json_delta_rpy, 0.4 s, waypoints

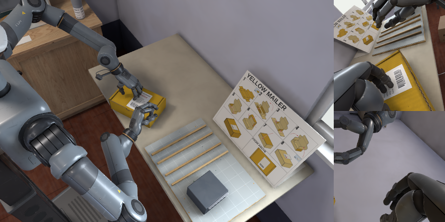R 489 -176 1019, 93 -18 -32, 36 47 81, 17, tips 16 30 124, 25 64 125, 6 63 124, -13 40 66. L 506 21 951, -2 6 -100, -41 91 7, 47, tips 17 -15 123, 26 -79 125, 6 -79 125, -15 -79 121. Base. Camera 21 -731 2019, 41 42 -81, 71 -70 0

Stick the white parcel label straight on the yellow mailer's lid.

{"right": {"position": {"x": -1.1, "y": -0.3, "z": 0.5}, "rotation": {"roll": 0.0, "pitch": -0.1, "yaw": 0.0}, "thumb": {"thumb_x": -0.4, "thumb_y": 0.2, "thumb_z": 0.1}, "index": {"index_x": -0.2, "index_y": 0.1, "index_z": 0.5}, "middle": {"middle_x": 0.0, "middle_y": 0.3, "middle_z": 0.3}, "ring": {"ring_x": -0.1, "ring_y": 0.0, "ring_z": 0.1}}, "left": {"position": {"x": -31.0, "y": -8.2, "z": -14.5}, "rotation": {"roll": 0.2, "pitch": 0.2, "yaw": -0.1}, "thumb": {"thumb_x": -0.3, "thumb_y": -0.3, "thumb_z": 0.1}, "index": {"index_x": -0.2, "index_y": 0.1, "index_z": 0.1}, "middle": {"middle_x": 0.0, "middle_y": 0.9, "middle_z": 0.0}, "ring": {"ring_x": -0.2, "ring_y": 0.5, "ring_z": 0.0}}}
